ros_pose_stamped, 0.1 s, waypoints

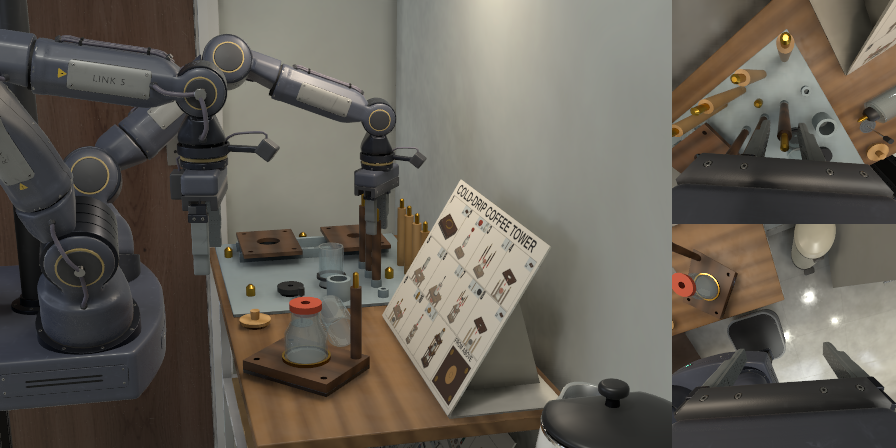R 241 -335 293, 0 0 -100, -20 -98 0, 110. L 615 241 139, 0 0 -100, -64 -77 0, 39. Base. Camera 172 -1631 712, 18 94 -28, 98 -19 -1
right_pose: {position: {x: 0.2415, y: -0.3348, z: 0.2932}, orientation: {x: -0.995, y: 0.102, z: 0.001, w: 0.001}}
right_gripper: {position: 0.1100}
left_pose: {position: {x: 0.6147, y: 0.2414, z: 0.1386}, orientation: {x: 0.941, y: -0.339, z: -0.001, w: 0.001}}
left_gripper: {position: 0.0388}
base: {forward: 0.0000, left: 0.0000, turn_left: 0.000}

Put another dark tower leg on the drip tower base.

right_pose: {position: {x: 0.2413, y: -0.3352, z: 0.2931}, orientation: {x: -0.995, y: 0.102, z: 0.001, w: 0.001}}
left_pose: {position: {x: 0.6153, y: 0.2410, z: 0.1228}, orientation: {x: 0.939, y: -0.343, z: -0.002, w: 0.000}}
base: {forward: 0.0003, left: -0.0008, turn_left: 0.000}
